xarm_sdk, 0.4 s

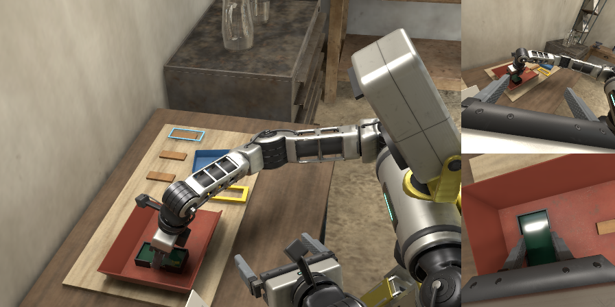R 609 -49 37, 34 -8 -94, -25 -97 -1, 50. L 349 187 315, 38 -87 -31, -92 -39 -3, 110. Base. Camera 367 736 960, 6 -78 -62, -100 -3 -6
right.set_servo_cartesian([609.3, -48.8, 36.7, -179.3, -20.7, -14.7])
right.set_gripper_position(389)
left.set_servo_cartesian([348.7, 187.2, 315.4, -174.8, -72.0, -71.8])
left.set_gripper_position(850)
base.move(0.0, 0.0, 0.0)

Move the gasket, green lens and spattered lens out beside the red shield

right.set_servo_cartesian([609.3, -49.9, 53.7, -179.3, -20.6, -14.7])
right.set_gripper_position(331)
base.move(0.1, 0.0, 0.0)
